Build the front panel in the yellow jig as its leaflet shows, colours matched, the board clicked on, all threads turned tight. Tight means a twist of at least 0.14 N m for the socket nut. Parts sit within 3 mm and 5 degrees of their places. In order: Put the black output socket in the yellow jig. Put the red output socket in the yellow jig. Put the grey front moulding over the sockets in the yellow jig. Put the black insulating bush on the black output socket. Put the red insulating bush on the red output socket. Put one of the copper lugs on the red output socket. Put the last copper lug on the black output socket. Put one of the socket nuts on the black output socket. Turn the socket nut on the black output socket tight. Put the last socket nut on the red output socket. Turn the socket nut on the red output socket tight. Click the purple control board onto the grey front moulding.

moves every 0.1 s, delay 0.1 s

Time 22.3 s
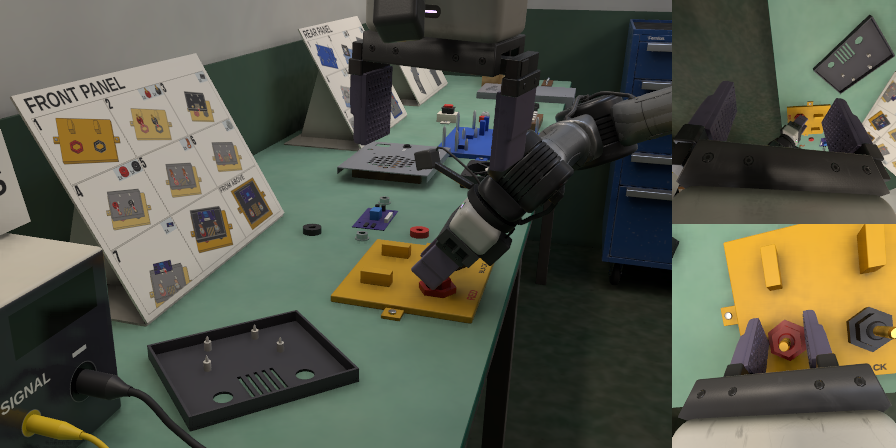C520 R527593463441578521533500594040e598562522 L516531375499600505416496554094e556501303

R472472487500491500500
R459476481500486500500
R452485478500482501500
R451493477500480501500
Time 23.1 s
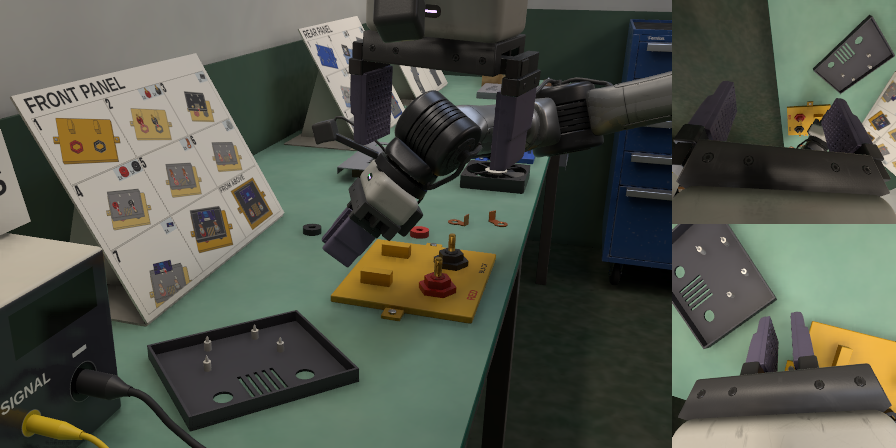C520 R495581447437578494491500600018e581555511 L516531375499600505416496554094e556501303

R452501477500480501500
R453505477500481501500
R454511478499482501500
R462516482500485501500
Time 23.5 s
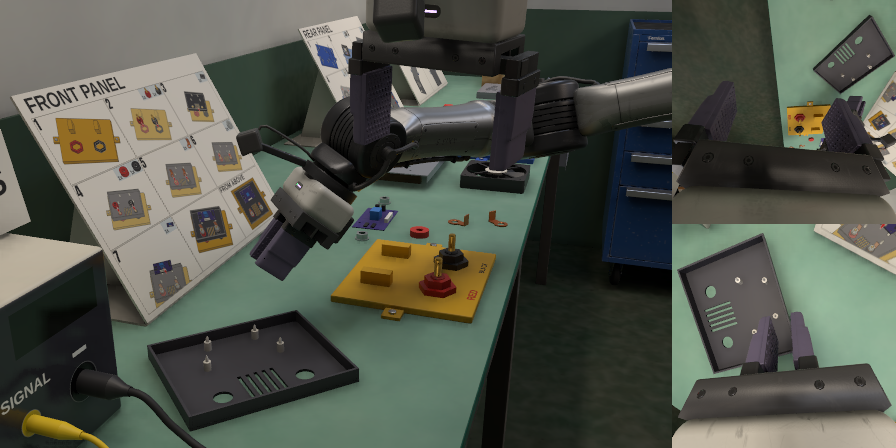C520 R476583438441577477464500593018e571552498 L516531375499600505416496554094e556501303

R475518488500490501500
R488516494
R496510499500499500500
hold
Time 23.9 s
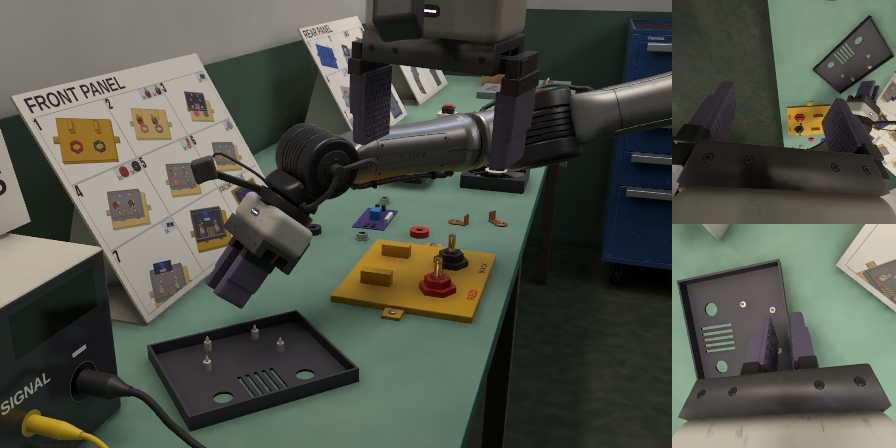C520 R467589433443576469453500588018e565552486 L516531375499600505416496554094e556501303

hold
R500500500
R498503499500500500497
R495508497
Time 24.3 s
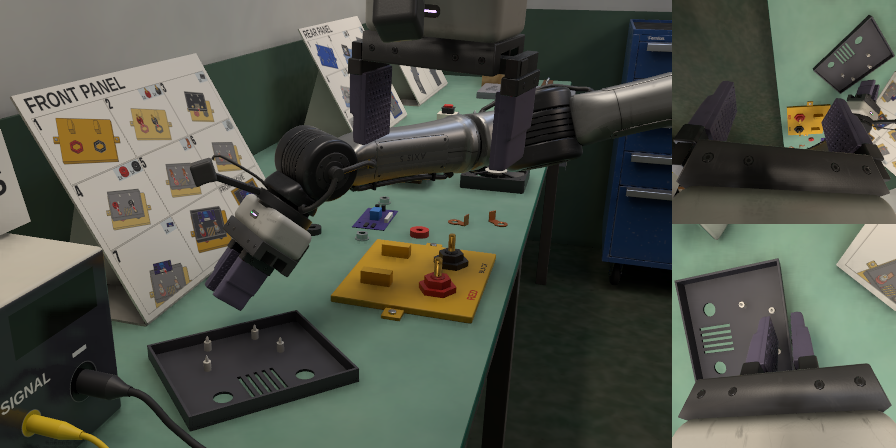C520 R466589433443577469453500588018e565553485 L516531375499600505416496554094e556501303

R493513496
R494516496
R496517498
R498515500
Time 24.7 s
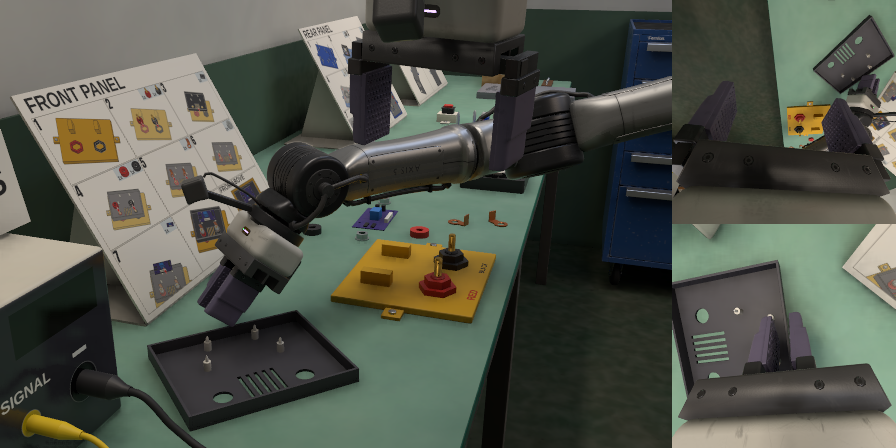C520 R464594432444577469453500588015e564554481 L516531375499600505416496554094e556501302

R500509500
R500504500
hold
hold
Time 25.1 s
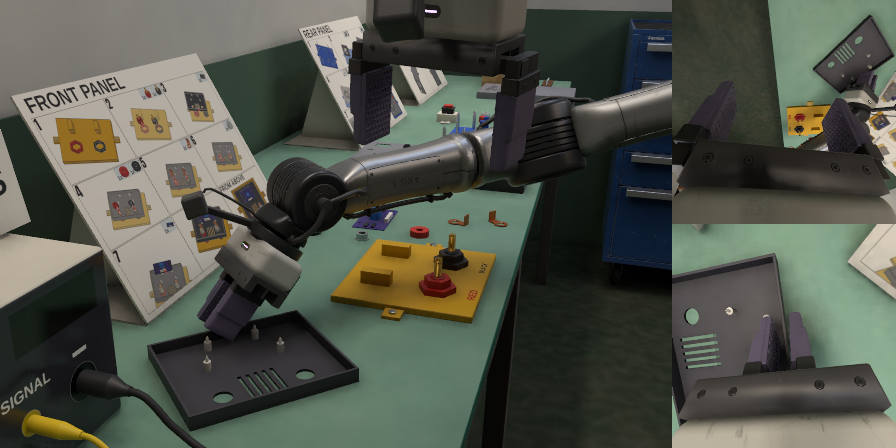C520 R464598432443577469453500588015e564556480 L516531375499600505416496554094e556501303

R500500500500500500485
hold
hold
hold
hold
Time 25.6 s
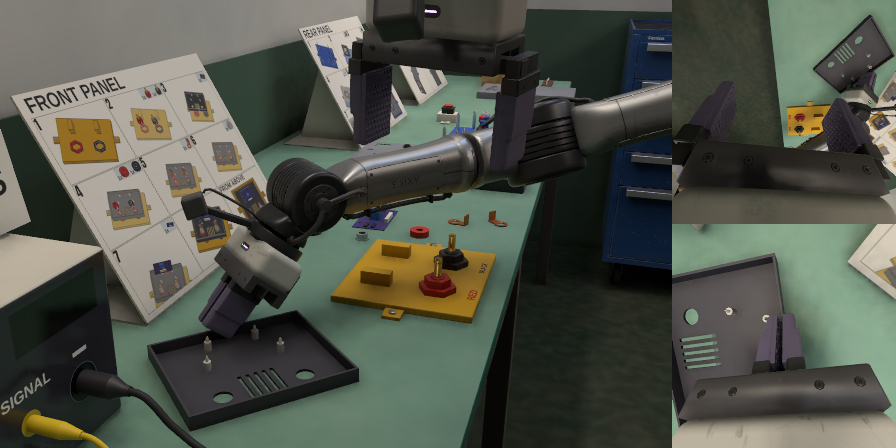C520 R464598432443577469453500588003e564556479 L516531375499600505416496554094e556501303

hold
R500495500
R500488500
R500483500
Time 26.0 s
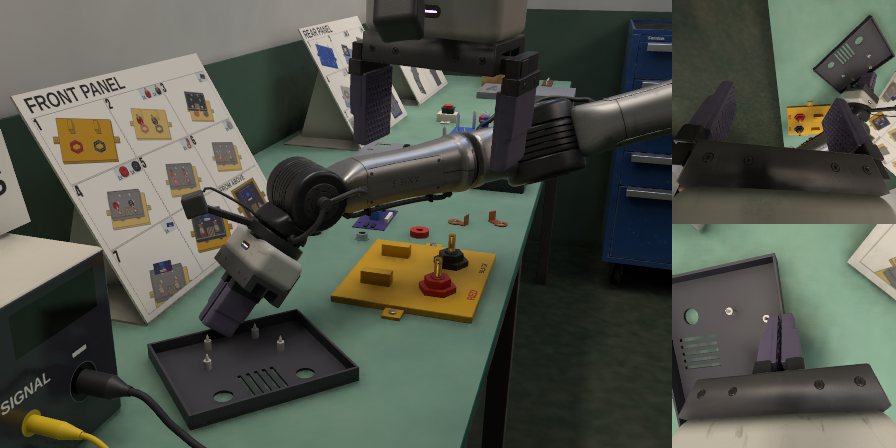C520 R464597432443577470453500588002e564556480 L516531375499600505416496554094e556501303

R500482500
R500486500
hold
hold
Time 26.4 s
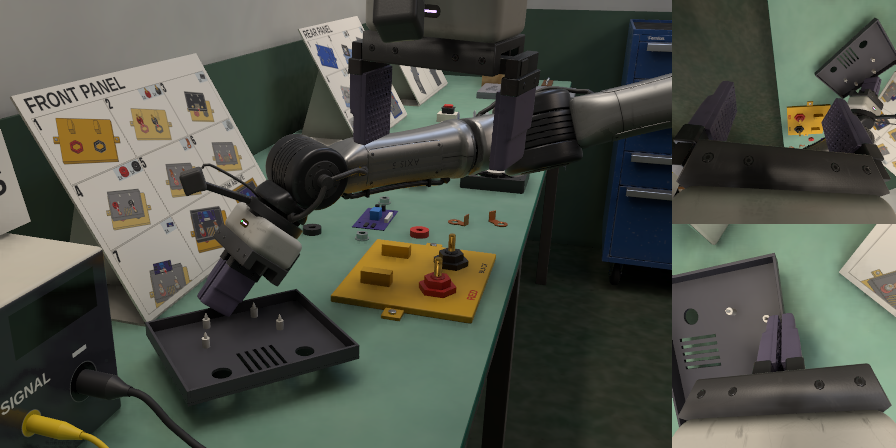C520 R464591432443577470453500588002e564553481 L516531375499600505416496554094e556501302

hold
R504493504500497500500
R509485510500493500500
R518479521499489500500
R525479528499486499500
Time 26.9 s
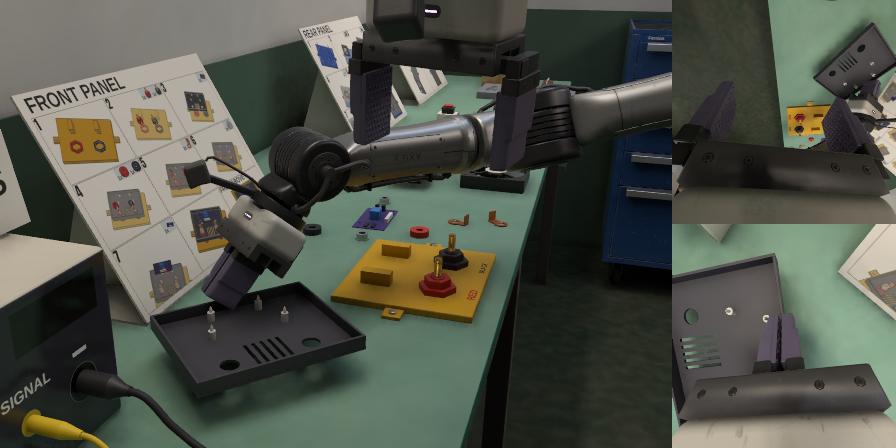C520 R466588433445577467449500586002e565552485 L516531374499600505416496554094e556501302

R531483534500485500500
R533487535500484500500
R534491536499484499500
R534492537499485499500
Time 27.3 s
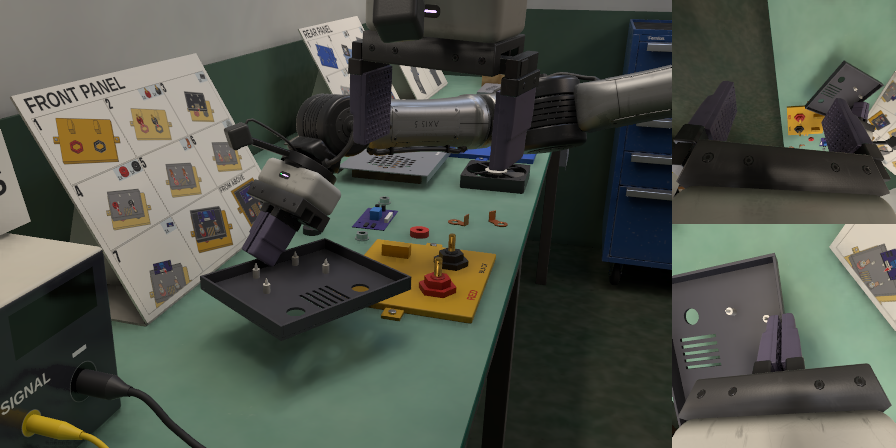C520 R477581446452577457433499574002e573551502 L516531375499600505416496554094e556501303

R535492538500485500500
R535493537500485500500
R534495536499485499500
R533498535499485499500
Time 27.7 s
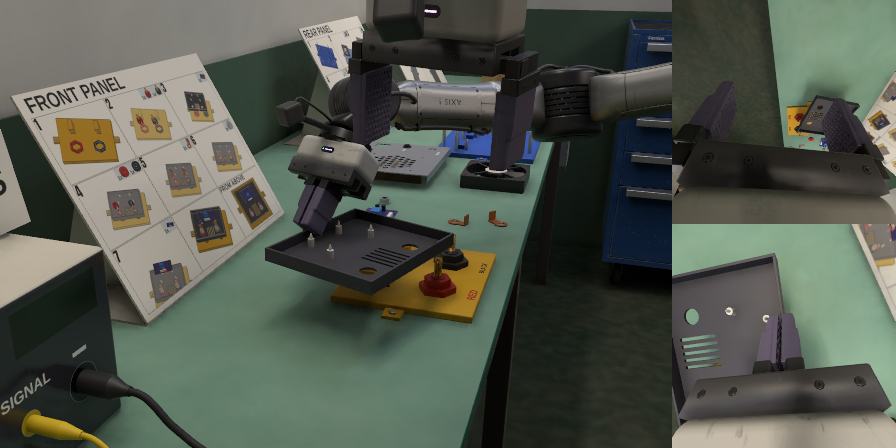C520 R493577463464577447417500556002e586550519 L516531375499600505416496554094e556501302

R530504533500485500500
R527509529500486500500
R520514521500489499500
R512513513500492499500
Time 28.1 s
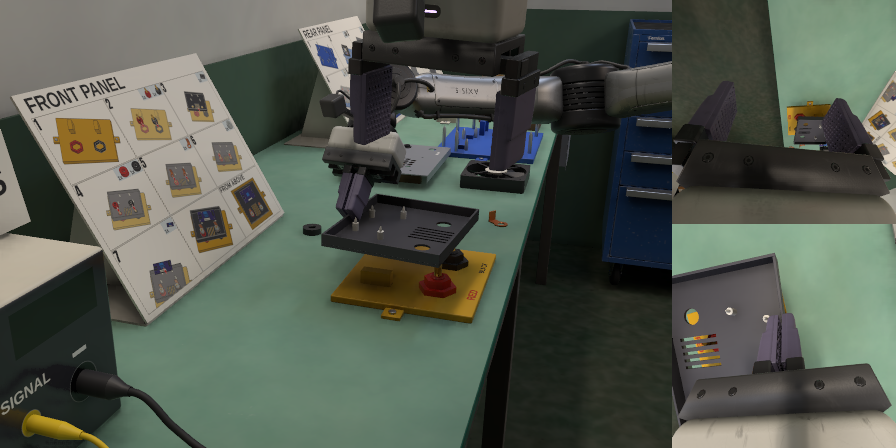C520 R503579475474576441408500540002e593550525 L516531375499600505416496554094e556501302

R505509505
hold
hold
hold
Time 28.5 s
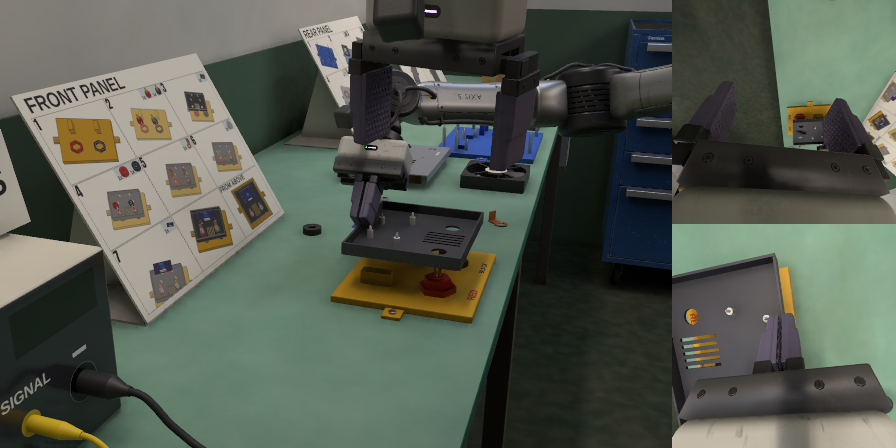C520 R507583478479577439406500533002e596551526 L516531375499600505416496554094e556501302

R500501500
R500503500
R500505500
R500506501
R500506501
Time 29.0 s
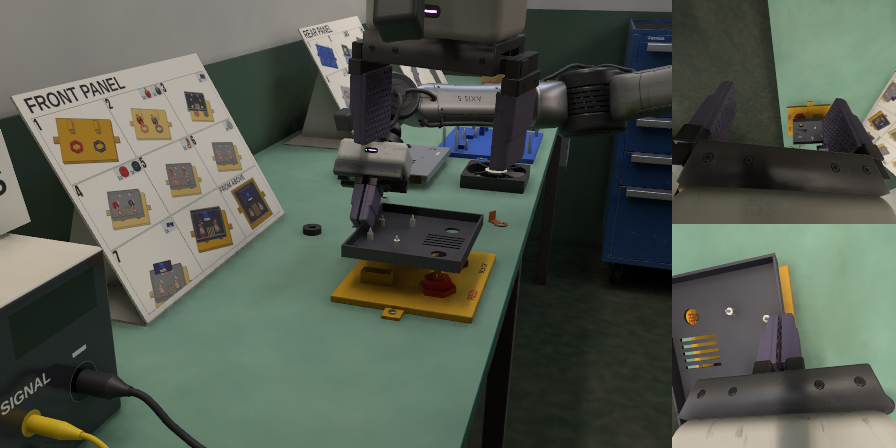C520 R507584478479577439406500533002e596552526 L516531375499600505416496554094e556501303

R500505500
R500505500
R500505500
R500505500
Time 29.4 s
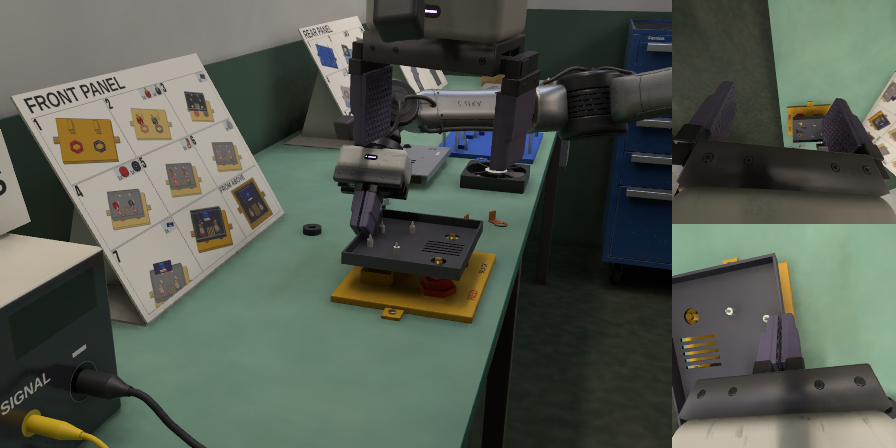C520 R507586478479577439406500533002e596553526 L516531375499600505416496554094e556501303

R500505500
R500505500
R500506500
R500506500
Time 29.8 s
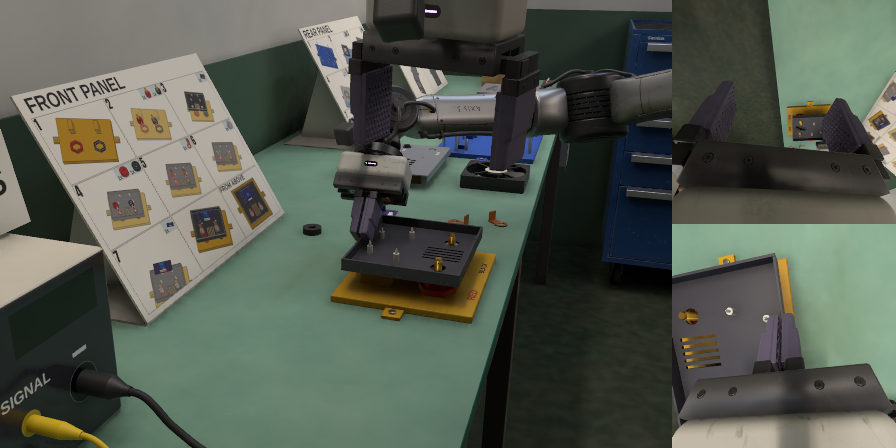C520 R507588478479577439406500533002e596553525 L516531375499600505416496554094e556501303

R500506500
R500504500
hold
hold
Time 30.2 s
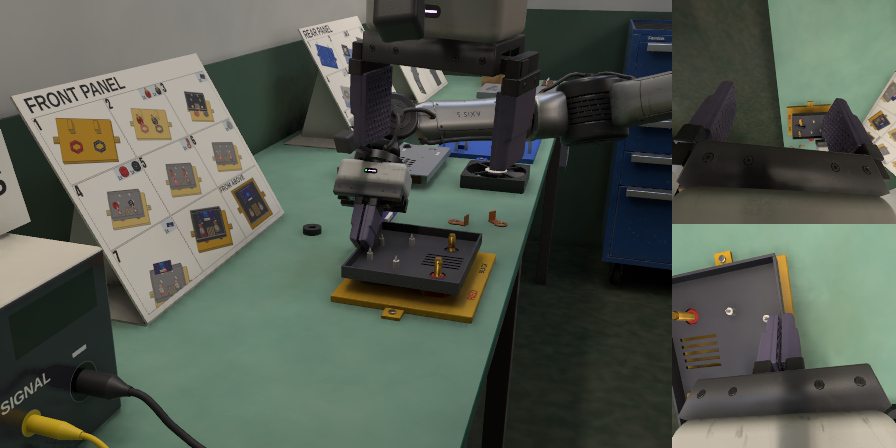C520 R507591478479577439406500533002e596554525 L516531375499600505416496554094e556501303

hold
R500500500500499500511
hold
hold
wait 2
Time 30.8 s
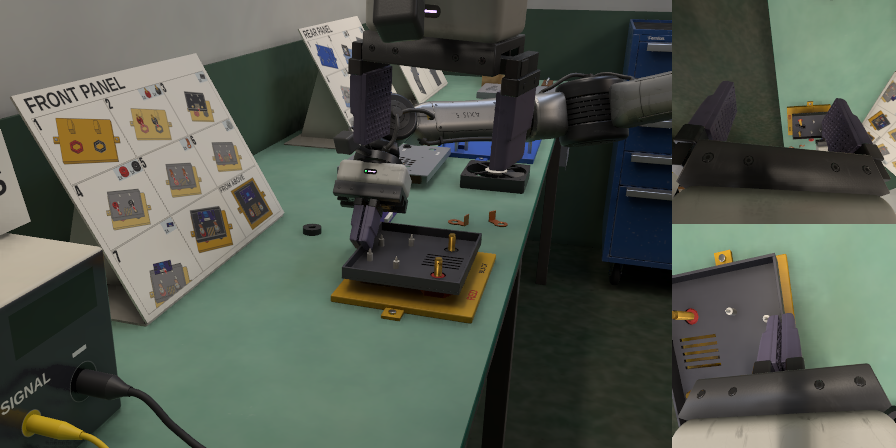C520 R507591478479577439405500533006e596554525 L516531375499600505416496554094e556501302

hold
R499494501500501500500
R499484502500503500500
R496480509500507500528
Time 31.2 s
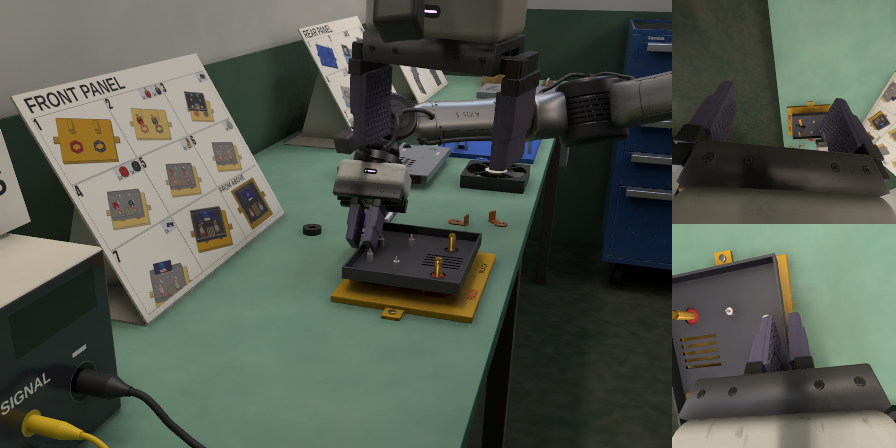C520 R506589478479577439406500533013e596553525 L516531375499600505416496554094e556501302

R491484519500513500500
R487490527500517500500
R486495531500519500500
R485498533500519500500
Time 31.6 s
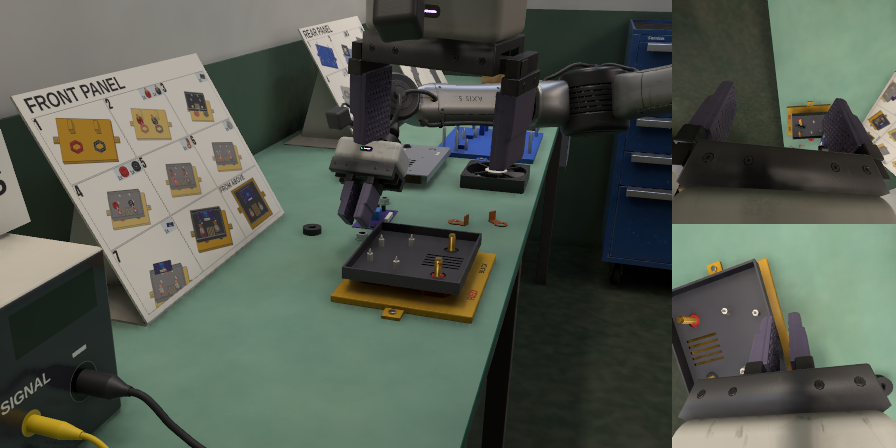C520 R503584485470577443412500548017e597551527 L516531375499600505416496554094e556501303

R485499535501520500500
R485500534501519500500
R486502534501519500500
R486503533500519500500
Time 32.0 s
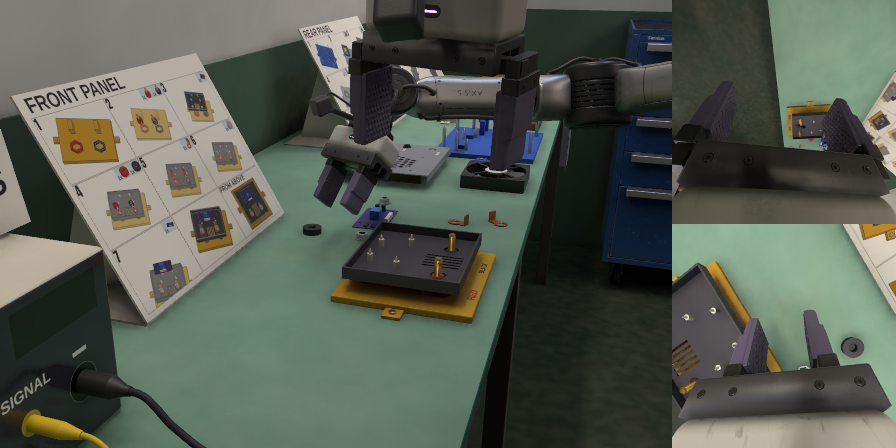C520 R497583498456577454428500570041e599549529 L516531375499600505416496554094e556501302

R486505532500519500500
R487508530500519500500
R488512528501519500500
R490515524501518500500
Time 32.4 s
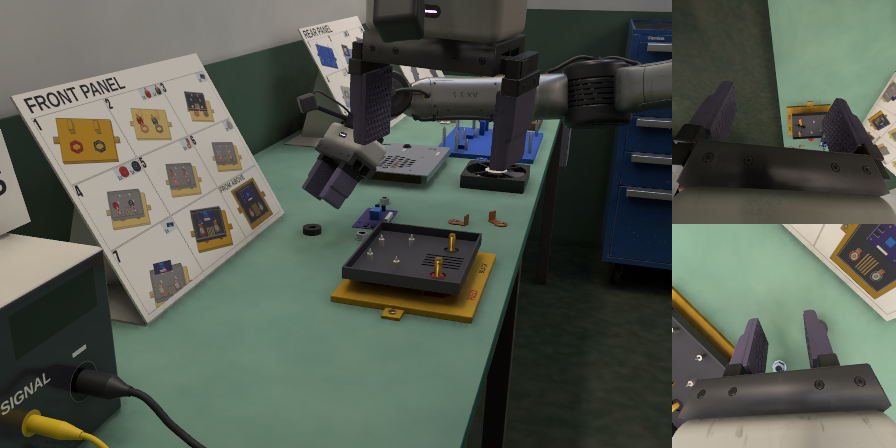C520 R491585512445577467449501586041e598549529 L516531375499600505416496554094e556501302

R493516518500515500500
R496513511500511500500
R498507505
hold
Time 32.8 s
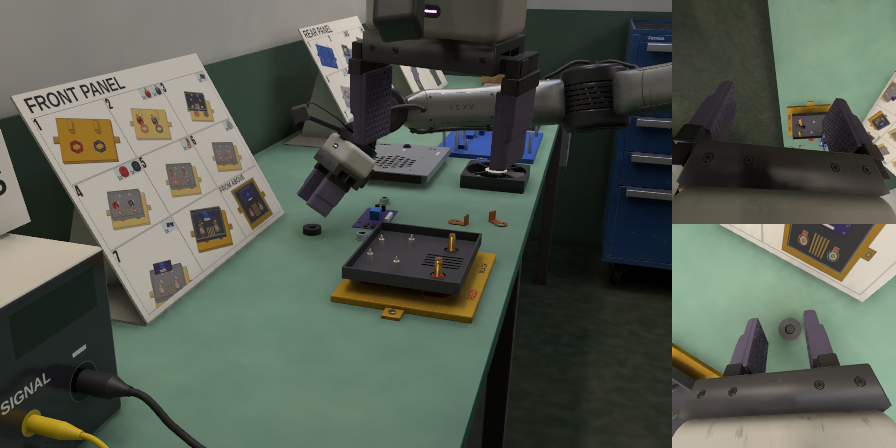C520 R488591519440577480469500595041e598550528 L516531375499600505416496554094e556501302

hold
hold
R496507499
R492514497
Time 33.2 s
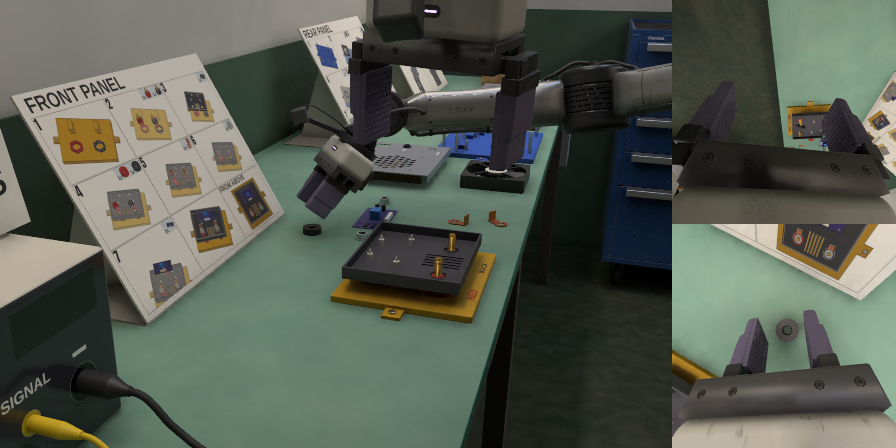C520 R488592520440577481470500595041e597550528 L516531375499600505416496554094e556501303

R492518496
R495516498
R499510500
hold
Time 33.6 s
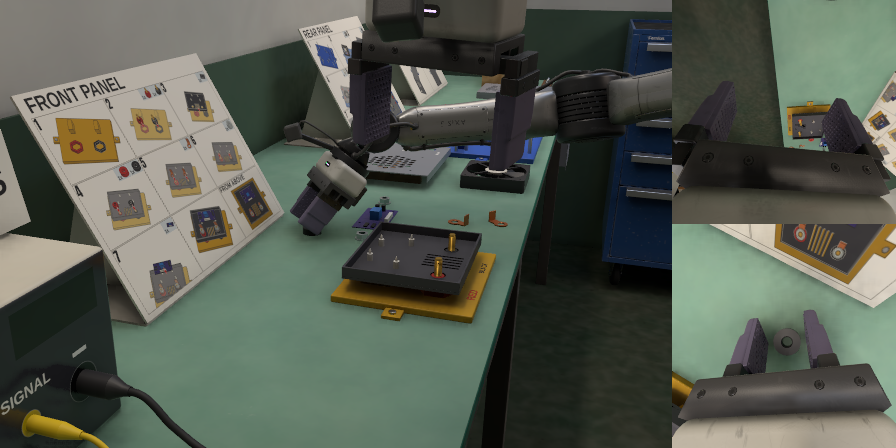C520 R485598519440577481470500595041e594553524 L516531375499600505416496554094e556501303

hold
R500499501500500500480
hold
R500500500
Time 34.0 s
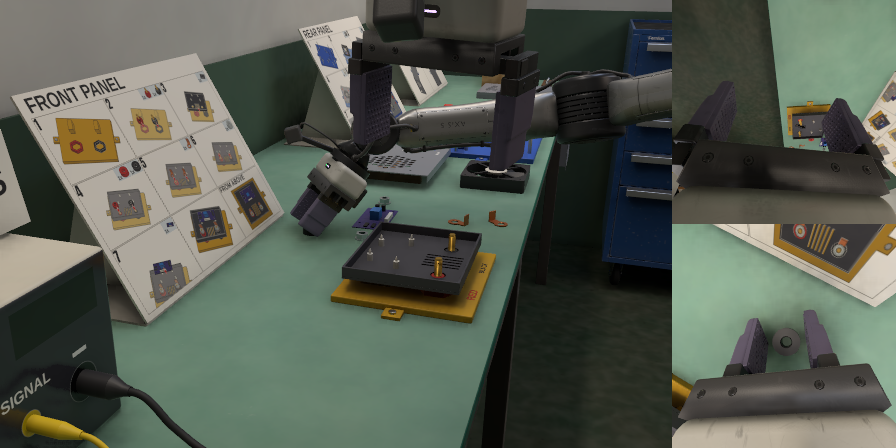C520 R485598519440577481470500595041e594553524 L516531375499600505416496554094e556501303

hold
hold
hold
R500499500
R500492500500500500492
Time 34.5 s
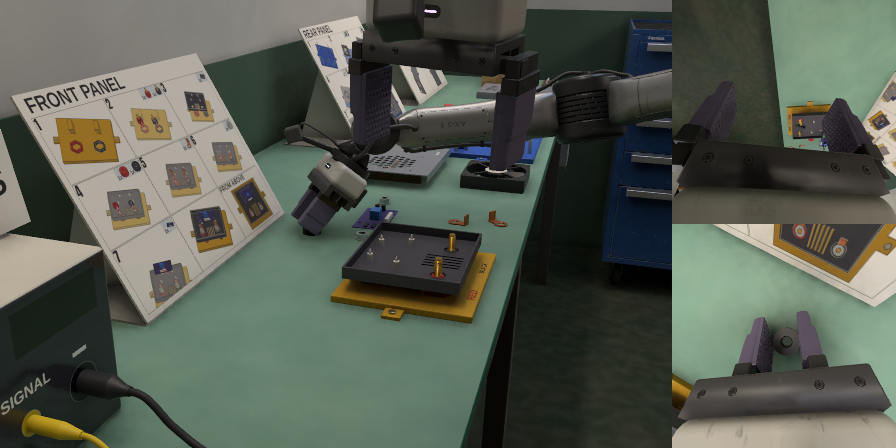C520 R485598519440577481470500595029e594553524 L516531375499600505416496554094e556501303

R500485500
R499482500
R500485500
R500491500
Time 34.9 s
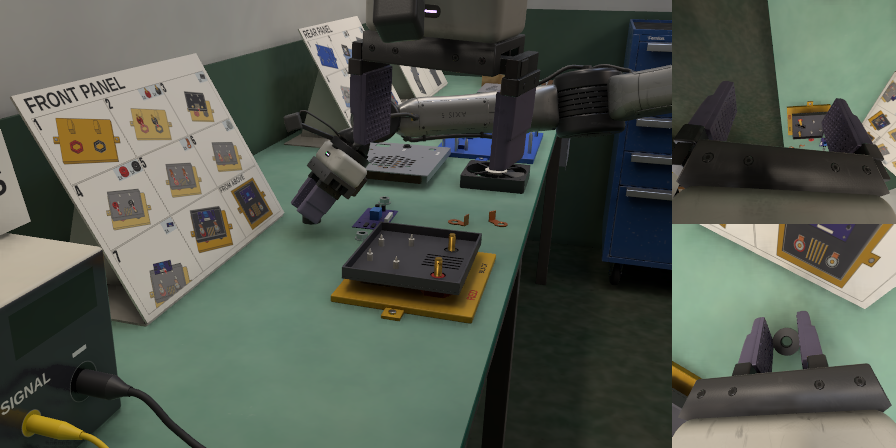C520 R485593519440577481470500595029e595551525 L516531375499600505416496554094e556501302

hold
hold
hold
R504492496
R510484492500499500500
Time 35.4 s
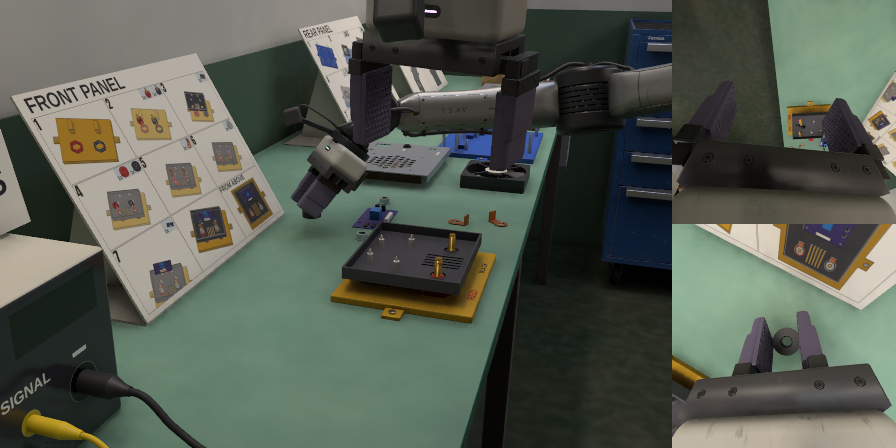C520 R485591519440577481470500595029e595551526 L516531375499600505416496554094e556501302

R519477486
R527477480500498500500
R534481474500498500500
R538488471500497499500
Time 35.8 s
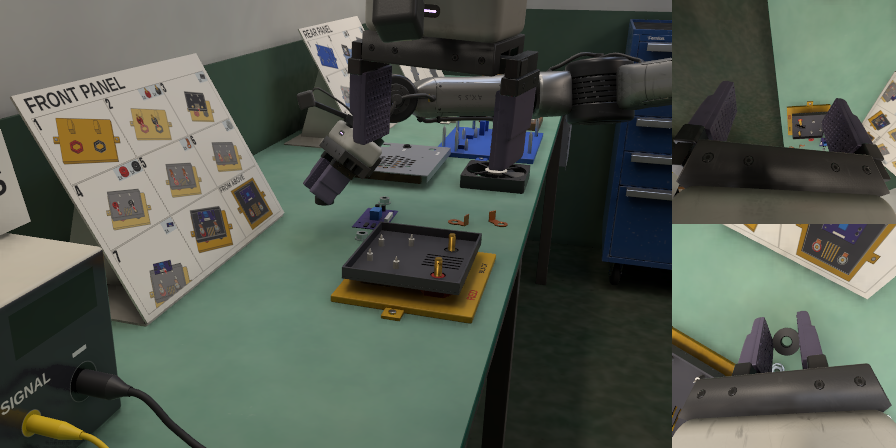C520 R492583514440577481469499595029e601547531 L516531375499600505416496554094e556501302

R540494469
R541498469499498500500e528490515
R541500468499498500500
R541501469499497500500
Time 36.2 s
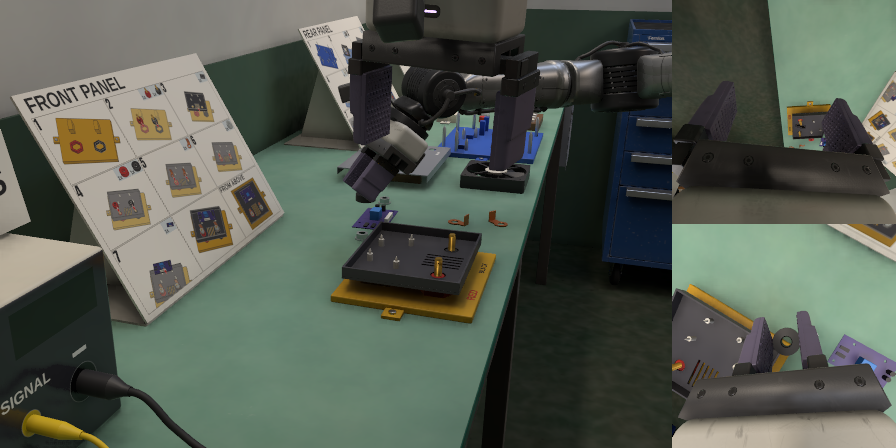C520 R508580502440577479466499594029e613544538 L516531375499600505416496554094e556501302

R539502469
R537502470500498499500
R535504472500498499500
R531506476500498500500
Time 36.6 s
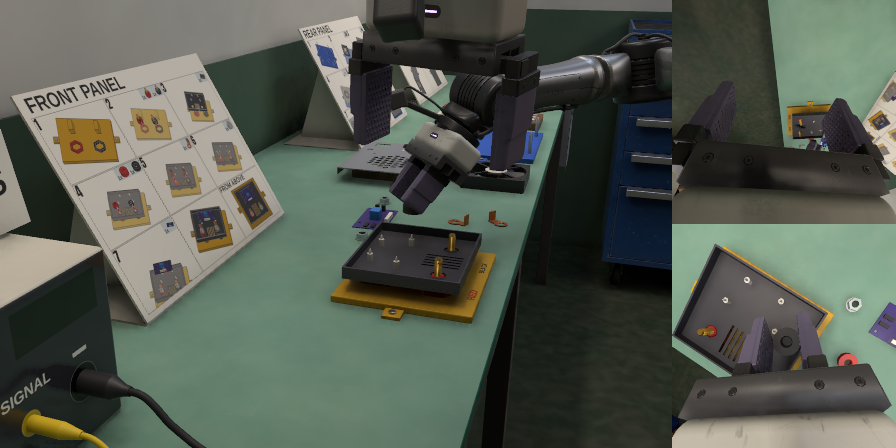C520 R526580488441577477463500593029e623541542 L516531375499600505416496554094e556501303

R524509482
R516509488500499500500
R507506494
hold
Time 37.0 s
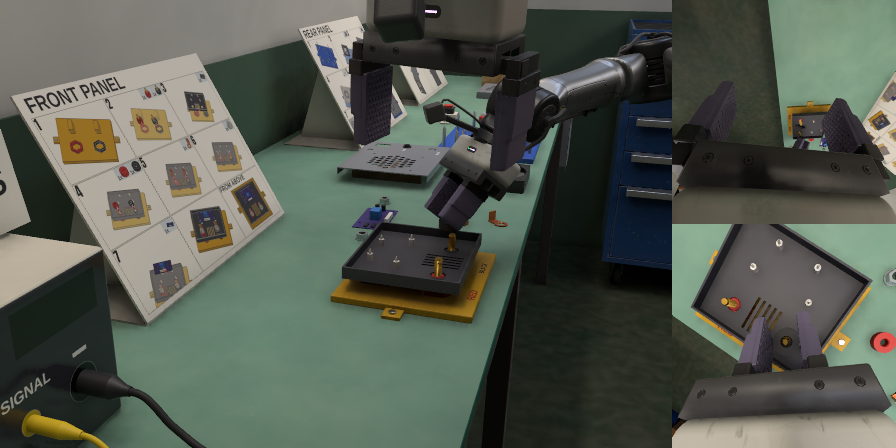C520 R535583482441577476462500592029e626541543 L516531375499600505416496554094e556501303

hold
hold
R500501501
R500503501
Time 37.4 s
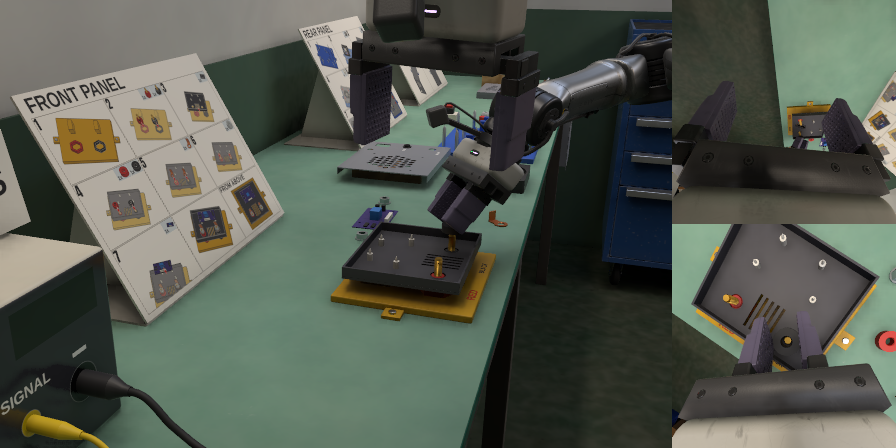C520 R535584481441577476462500592029e626541543 L516531375499600505416496554094e556501303

R500505501
R500506500
R500506500
R500506500
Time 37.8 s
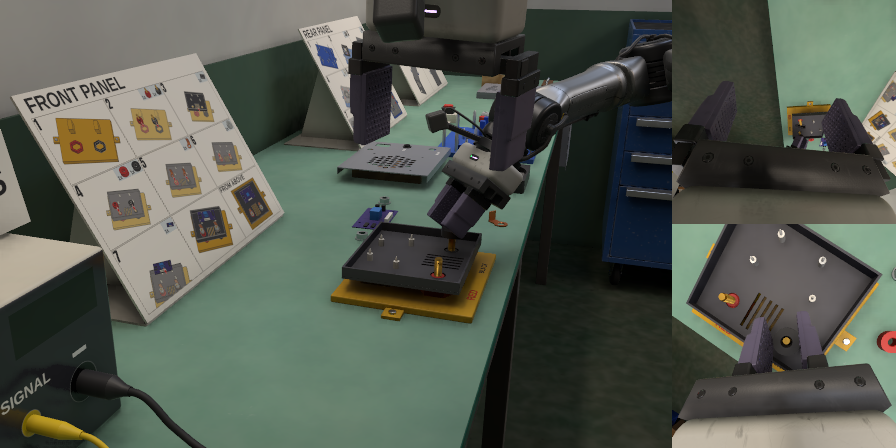C520 R535586481441577476462500592029e626542543 L516531375499600505416496554094e556501303

R500506500
R500506500
R500506500
R500506500
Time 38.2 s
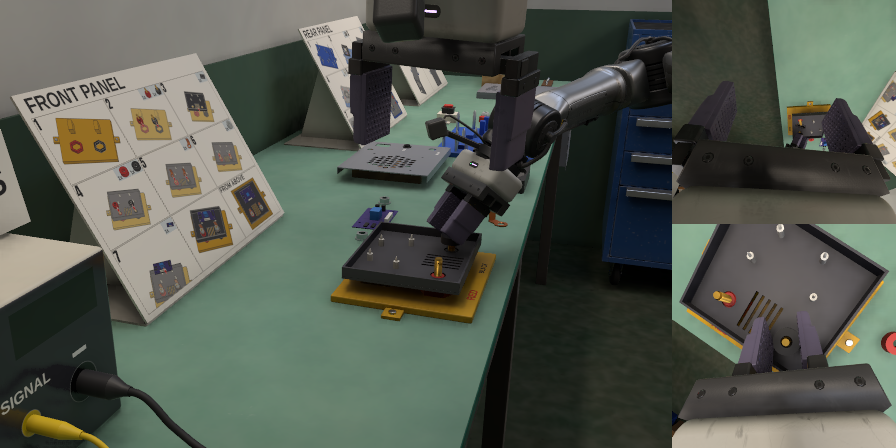C520 R535588481441577476461500592029e626543543 L516531375499600505416496554094e556501303

R500506500
R500506501
R500505501
hold
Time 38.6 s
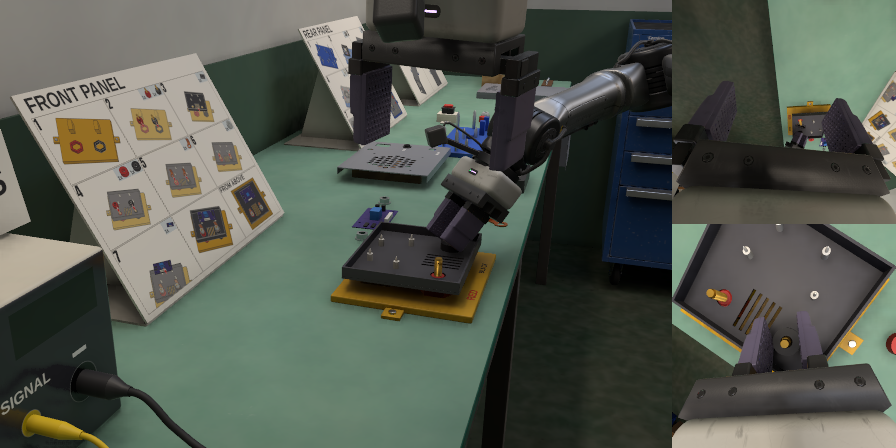C520 R535591482441577476462500592029e626543542 L516531375499600505416496554094e556501303

hold
R500501500500500499510
hold
hold
hold
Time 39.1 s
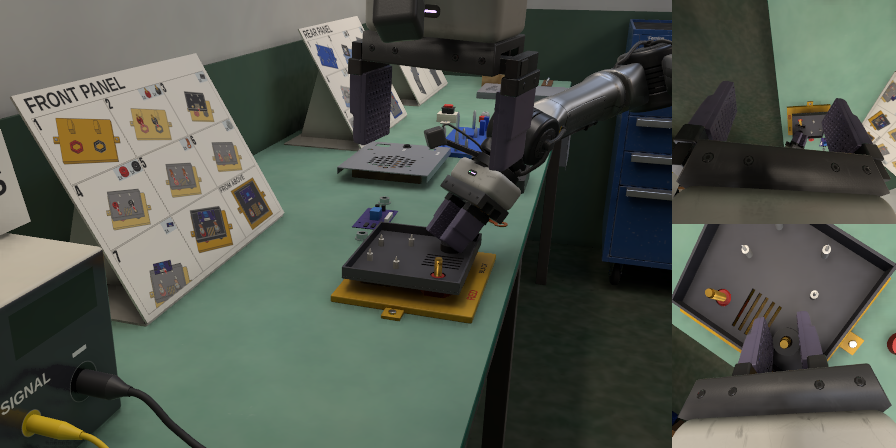C520 R535591482442578476462500592031e626544542 L516531375499600505416496554094e556501303

R500498500
R500490501
R499482504500502500500
R498476515500507500500
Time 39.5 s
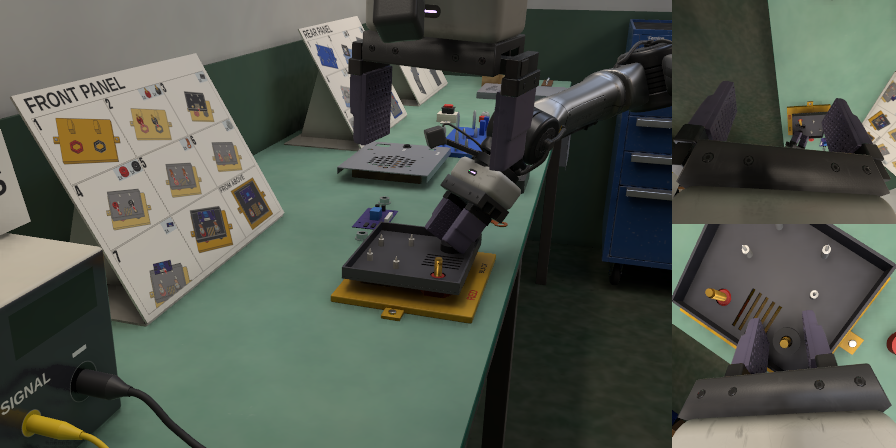C520 R535590482442578476462500592039e626543543 L516531375499600505416496554094e556501303

R496475528500512500503
R495481540500516499500
R494490547500517499500
R494502549500517499500
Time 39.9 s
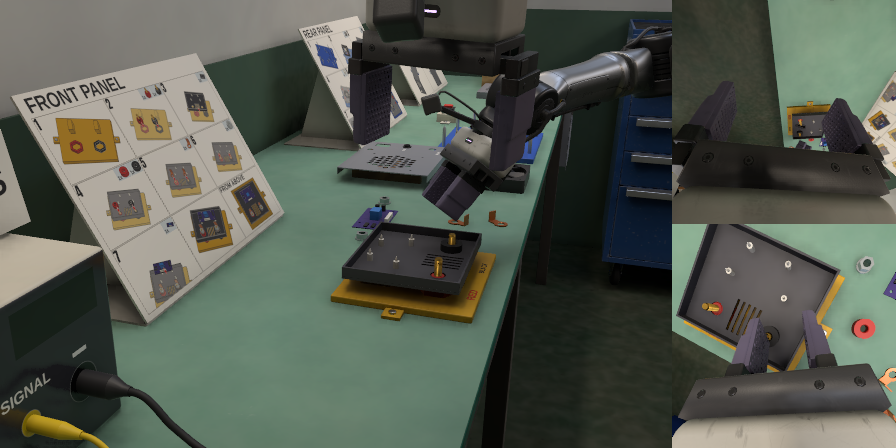C520 R534581492439578484476500597039e629538544 L516531375499600505416496554094e556501302

R494511547500517499500
R495520540501516499500
R496525532501515499500e500502500
R497524522500511499500
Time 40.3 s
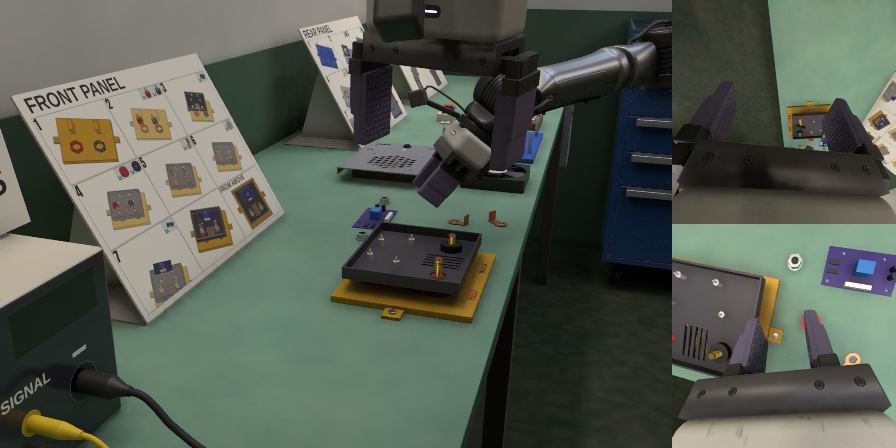C520 R531584511439579499499500600042e633537545 L516531375499600505416496554094e556501302

R498518514500508499500
R500510506
hold
hold
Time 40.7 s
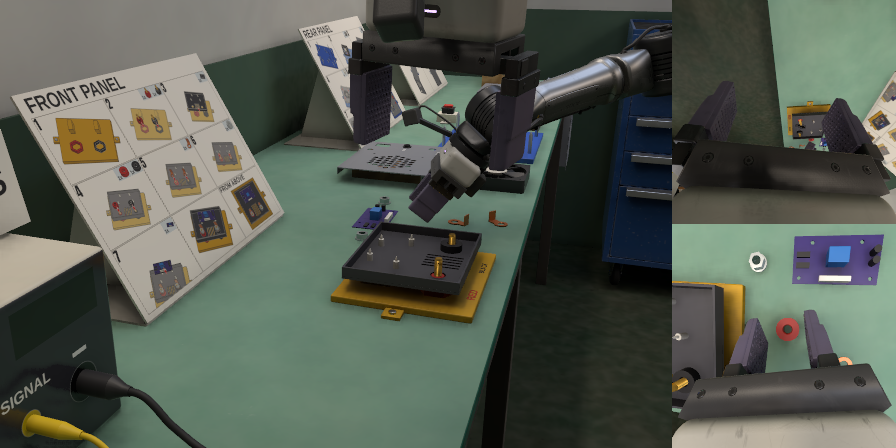C520 R530592517440580507511500599042e632538545 L516531375499600505416496554094e556501303

R500500500
R499501500
R495507501
R491514501
R492517500
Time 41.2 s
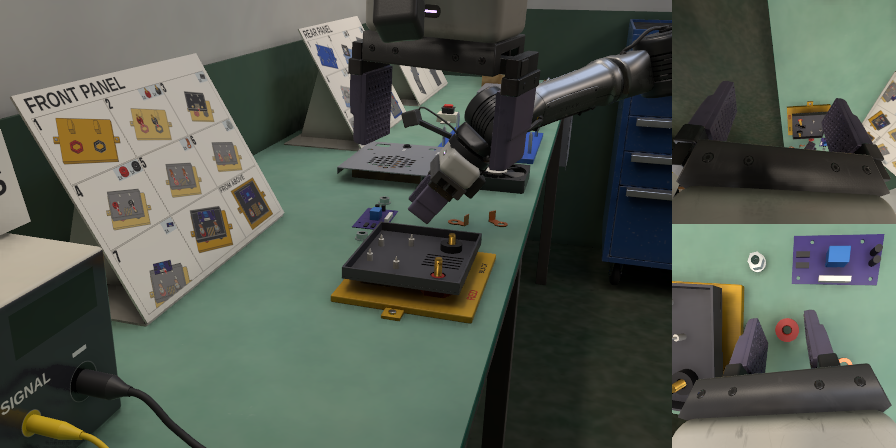C520 R530593517440580507511500599042e631539545 L516531375499600505416496554094e556501303

R496516500
R499510500
hold
hold
